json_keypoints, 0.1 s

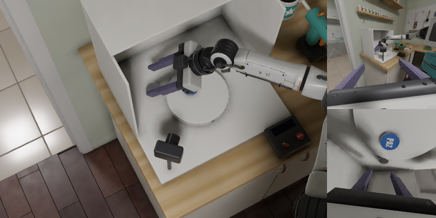R 523 -551 936, 70 15 -70, -24 97 -4, 68. L 443 74 1085, -3 -98 -18, -99 0 15, 128. Camera 267 66 2315, 14 -36 -92, -95 -30 -2
{"right": {"points": [438.9, -569.5, 1020.0, 534.0, -594.3, 938.1, 512.4, -508.6, 934.8]}, "left": {"points": [446.3, 191.5, 1106.7, 369.4, 73.8, 1096.0, 515.7, 73.4, 1073.7]}}

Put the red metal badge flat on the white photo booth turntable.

{"right": {"points": [438.8, -569.1, 1000.2, 532.4, -594.4, 916.8, 513.9, -507.9, 916.7]}, "left": {"points": [446.2, 191.5, 1106.7, 369.4, 73.8, 1096.0, 515.7, 73.3, 1073.6]}}
